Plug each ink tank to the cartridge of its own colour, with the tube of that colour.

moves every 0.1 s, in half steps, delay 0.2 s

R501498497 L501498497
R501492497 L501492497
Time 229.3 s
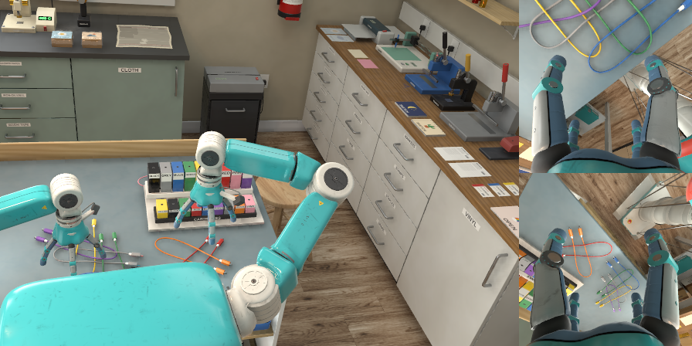C534 R491716504500600500404500471126t500427623i572500623m500572623r428500623e563675497 L409750496500600500596499530126t500573623i573500623m500427623r427500623e348712460

R501478497e497506511 L499478498e499472498
R501462497e494502517 L500462500e498450497
R502452499e491492517 L502450499e498440497
R502448499e491484512 L501448497e499442498
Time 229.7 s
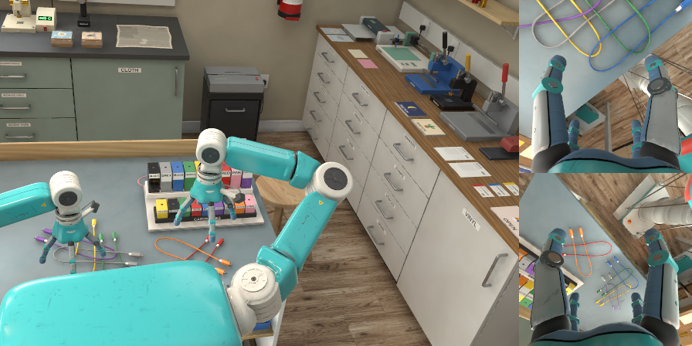C534 R491712504500600500404500470126t500427623i572500623m500572623r428500623e562675498 L409745496500600501596500530126t500573623i573500623m500427623r427500623e348706460

R499454498e492480509 L499454498e499450498
R499458498e493480508 L499458498e499456498
R499460498e495480507 L501460497e499458498
R502462499e495480507 L502462499e499458498
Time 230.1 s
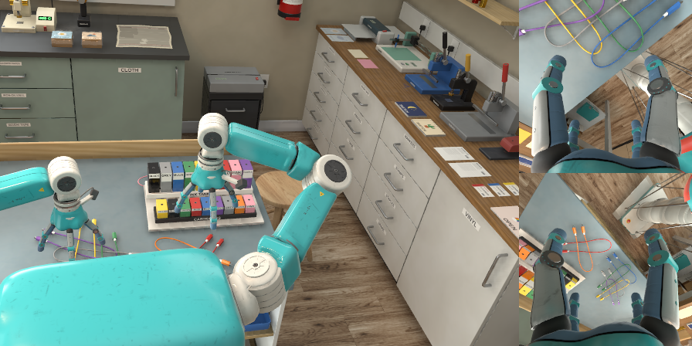C534 R491701504500600500404500471126t500427623i572500623m500572623r428500623e561671501 L409734496500600500596500529126t500573623i573500623m500427623r427500623e348695459

R502464499e495482507 L502464499e499458498
R501476497e495488507 L501474497e499464498
Re495500507 Le498482501
hold
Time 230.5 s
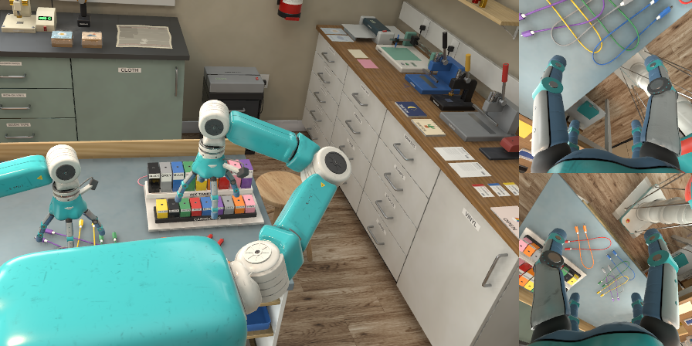C534 R491695504500600500404500471126t500427623i572500623m500572623r428500623e560667502 L410728496500600500596500529126t500573623i573500623m500427623r427500623e348686459

hold
hold
hold
hold
R501498502500506500500
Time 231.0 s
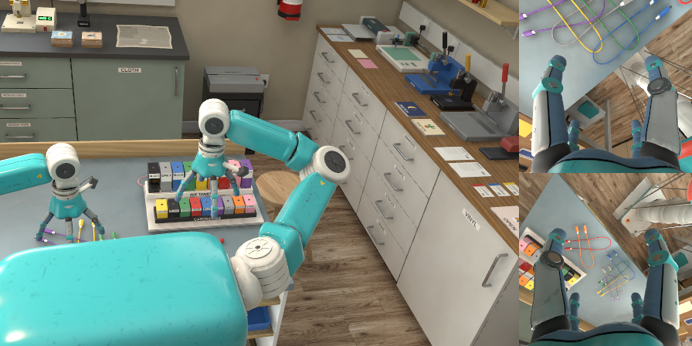C534 R491695504500600500404500471126t500427623i572500623m500572623r428500623e559668503 L409729496500600500596500529126t500573623i573500623m500427623r427500623e348686459

R504502507501516502500
R507508512502530503500e511510496
R508512518502544503500e511512496
R510516526502556503500e516518496
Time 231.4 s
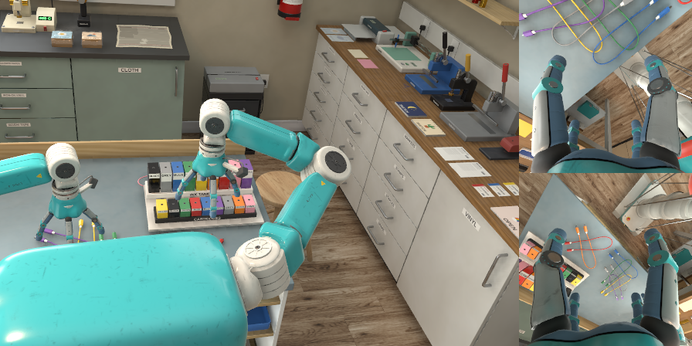C534 R492696506499600501402499482126t500427623i572500623m500572623r428500623e561669502 L409729496500600500596499529126t500573623i573500623m500427623r427500623e348686459

R516520532503566505500e520516491
R520524535504574507500e527516487
R523526537504582507500e529518486
R526528538504586507500e523518487
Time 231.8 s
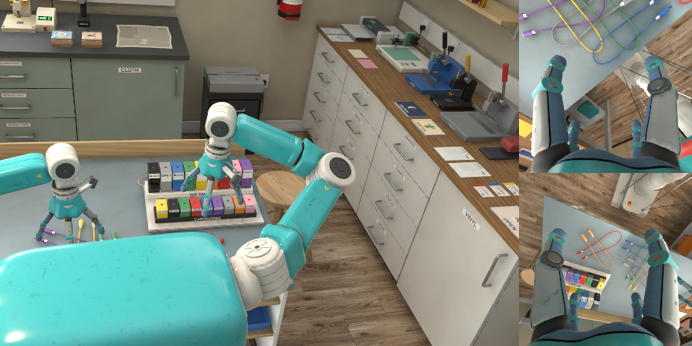C534 R495701513496600504405495530126t500427623i572500623m500572623r428500623e565672500 L409728496500600500596499529126t500573623i573500623m500427623r427500623e348686459

R528530537505584504500e524516486
R530528536506582506500e522512485
R533526534504578507500e525514483
R533524530504572507500e523516484
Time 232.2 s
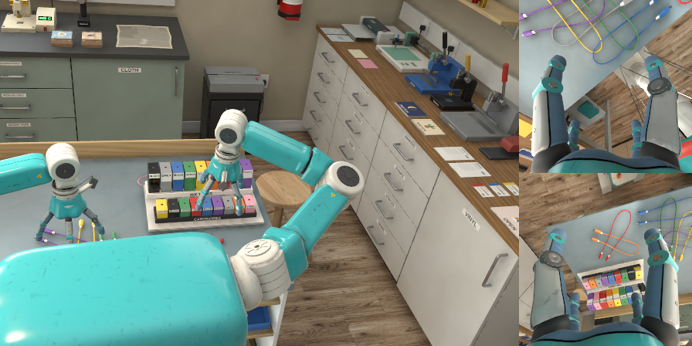C534 R502709523495599510448489585126t500427623i572500623m500572623r428500623e570676497 L409728496500600500596499529126t500573623i573500623m500427623r427500623e348686459

R528520525505562504500
R523516519505550504500
R517510513504538502500
R513504506504524502500
